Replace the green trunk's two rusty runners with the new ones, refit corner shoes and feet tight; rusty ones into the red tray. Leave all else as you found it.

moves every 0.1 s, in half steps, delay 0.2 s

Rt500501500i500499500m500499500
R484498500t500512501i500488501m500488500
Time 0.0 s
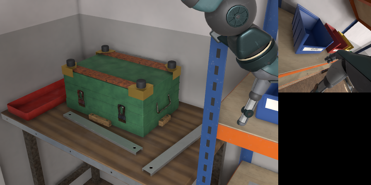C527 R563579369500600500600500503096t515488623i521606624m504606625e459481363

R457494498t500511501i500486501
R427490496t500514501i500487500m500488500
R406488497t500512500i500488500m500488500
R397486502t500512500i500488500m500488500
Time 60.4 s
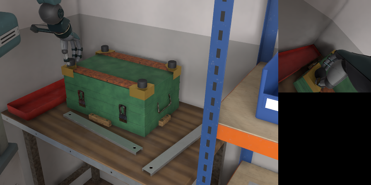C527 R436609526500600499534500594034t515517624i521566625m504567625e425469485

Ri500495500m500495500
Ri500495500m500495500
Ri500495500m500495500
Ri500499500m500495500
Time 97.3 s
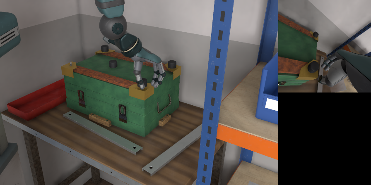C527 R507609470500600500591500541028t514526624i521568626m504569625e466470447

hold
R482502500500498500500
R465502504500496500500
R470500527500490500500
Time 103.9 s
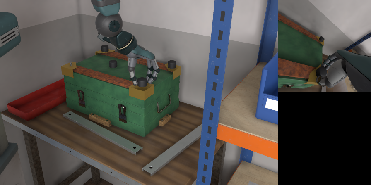C527 R503608477500600500588500547030t515523624i521567626m504569625e463469452

Rm500495500
Rm500495500
Rt500503500i500496499m500499500
Rt500507499i500493498m500499499
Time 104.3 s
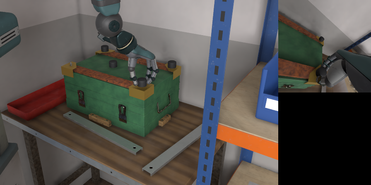C527 R503608477500600500588500547028t515522624i521566626m504563626e463469452

Rt500509498i500492498m500498498
Rt500507499i499494499
Rt500505499i499495499m500498499
hold
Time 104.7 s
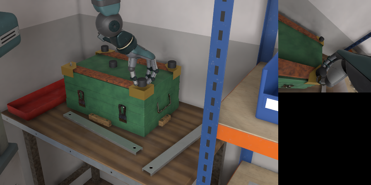C527 R503608477500600500588500547025t515524624i522565626m504563625e463469452

hold
R500498500
R500496500
R500494500
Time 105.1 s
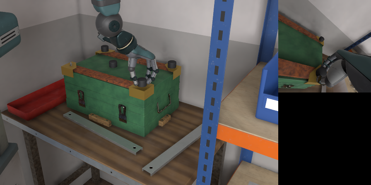C527 R503608477500600500588500547026t515523624i521565626m504563625e463469452

R500492500
hold
hold
hold
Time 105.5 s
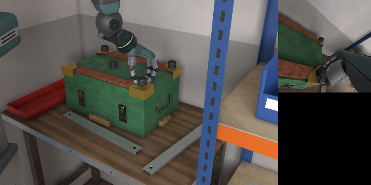C527 R503607477500600500588500547026t515523624i521565626m504563625e463468451

R499486502
R498472506500498500500
R490472528500494500500
R482482555500486500500
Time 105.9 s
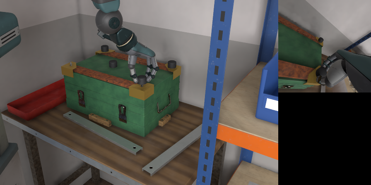C527 R503604477500600500588500548026t515523624i521565626m504563625e461466451

R476492582500480500500
R472498599500478500500m500499500
R468500606500476500500
R467500608500476500500t501506499
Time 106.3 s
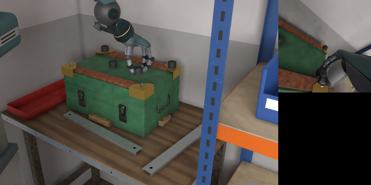C527 R498602492500600499581500558026t515523624i521565626m504563625e456465458

R467504598502480501500t501507499i500494499
R471510581502484501500t501508498i500494498
R482518553500490500500
R490526528500494500500t500507499
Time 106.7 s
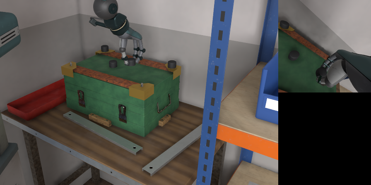C527 R492603512500600499572500570025t515523624i521565626m504563625e451468467

R495530512t500505500i500495499
R496530505
R499530502t501506499
R500526500
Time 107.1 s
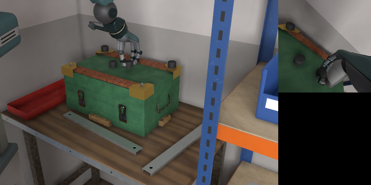C527 R491609515500600499570501572026t515523625i522564626m504563625e452474471

R500516500
Rt501504499i499497499m500499500
Rt500501500i500499500m500499500
Rt500499500i500501500m500501500
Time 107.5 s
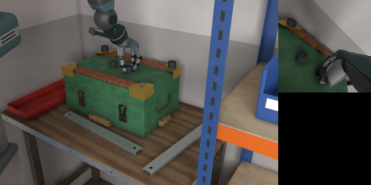C527 R491613516500600499570500572026t515523624i522565626m504563625e453477472

Rt500497500i500503500m500504500
Rt500495500i500505500m500506500
Rt500491500i500512500m500512500
Rt500496500i500509500
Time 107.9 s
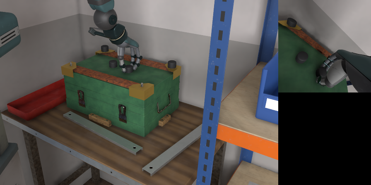C527 R491613516500600499570500572032t515520624i521568626m504567625e453477472

Rt500499500
Rt500502500
hold
hold
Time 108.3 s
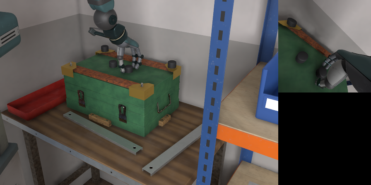C527 R491613516500600499570500572045t515517624i521577626m504576626e453477472

hold
R500480500
R501458498
R501444496
R503446487500498497500
R512460461495494491500
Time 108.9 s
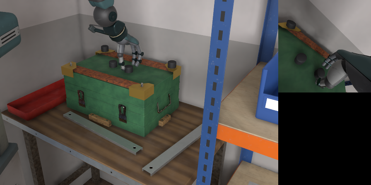C527 R491607515500600499570500572044t515517625i521577626m504576626e451471470

R524478431490490484500
R530490408487486478500
R534498398485486474500
R535500393482486475500
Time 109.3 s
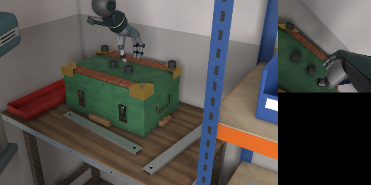C527 R495600505509600495566498575044t515517625i521577626m504576626e452465463

R536502395481488476500
R531512411483492480500
R522524430487494484500
R512532461492496491500
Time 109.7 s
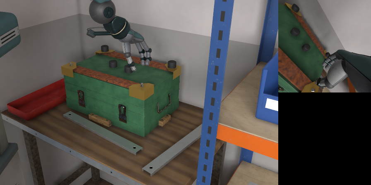C527 R502600484527595485558496581044t515517625i521577626m504576626e458465455

R506536484
R504524495
hold
R500500500
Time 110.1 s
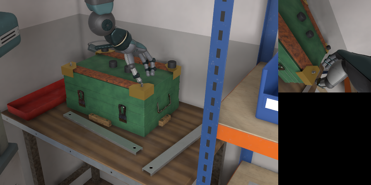C527 R504606477533593481556497583044t515517625i521577626m504576626e462470454

hold
hold
Rt500497501i499504501m501496498
Rt500488501i497514501m501482488
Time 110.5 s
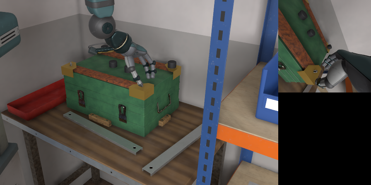C527 R505607477533593481556497583044t515517625i521577626m504576626e463470454

Rt500478500i495523499m502470469
Rt500476498i495523497m502473460
Rt501482497i497515497m502486467
Rt500491498m501497483
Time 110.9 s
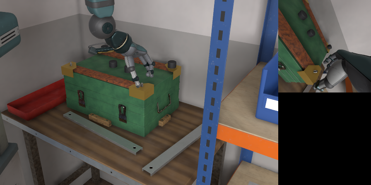C527 R505607477533593481556497583061t515497625i517599626m505547595e463470454

Rt500496499m500498493
Rm500500495
R500502500t500510501i499495501
R500506500t500512502i499489502
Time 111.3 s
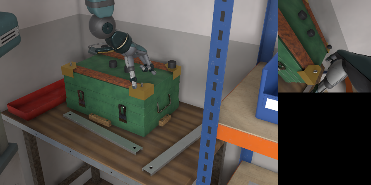C527 R505607477533593481556497583072t515488623i516606624m506542577e463470454

R500512500t500513501i500487501
R500516500t500505500i500494500
R500516500t500503500i500496500
R500516500t500502500i500497500m500500499
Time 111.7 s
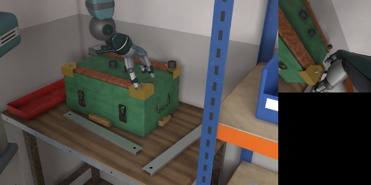C527 R505609477533593481556497583051t515501625i515592625m506543575e464472455

R500516500t500507501i500492501m500500497
R500516500t500501500i500498500m500500499
R500516500i500502500m500500501
hold
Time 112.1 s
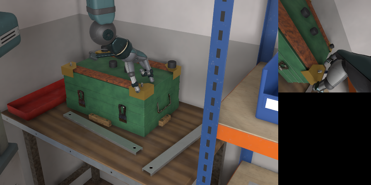C527 R505612477533593481556497583045t515506625i515587626m506543573e465475456

hold
hold
Rt500504500i500495500
Rt500500499i500499500
Rt500504500i500496500m500500498
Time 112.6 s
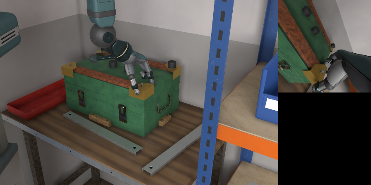C527 R505613477533593481556497583048t515504625i515590626m506543575e466476456

Rt500504500i500497500m500501500
Rt500505500
Rt500504500i500496500m500500501
Rt500504500
Rt500499500i500496500
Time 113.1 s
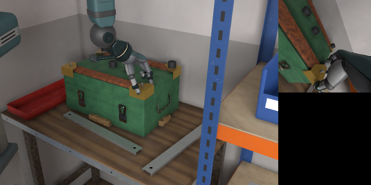C527 R505613477533593481556497583041t515509624i515585626m506544574e466476456

Rt500502500i500499500
Rt500505500i500496500m500500497
Rt500506500
Rt500507500i500495500m500500497
Rm500500497
Rm500500497
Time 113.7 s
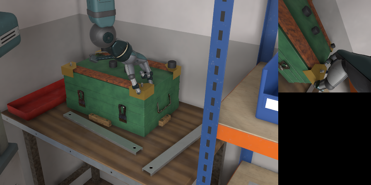C527 R505613477533593481556497583038t515510625i515582626m506544571e466476456

Rm500500497
Rm500500497
R500492500m500500497
R500482500
R500476500
R500472500
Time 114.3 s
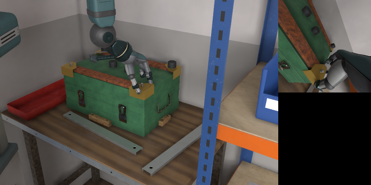C527 R505612477533593481556497583038t515510625i515582626m506544566e465475456

R500464500
R500456503
R503454513500498500500
R505462528500494500500
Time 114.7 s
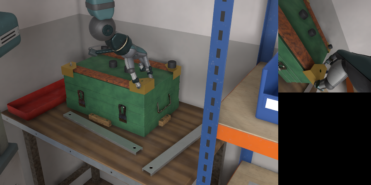C527 R505606477533593481556497583038t515510625i515582626m506544566e461468454

R512478557500490500500
R520492582500486500500
R521500596500486500500
R518502591500486500500
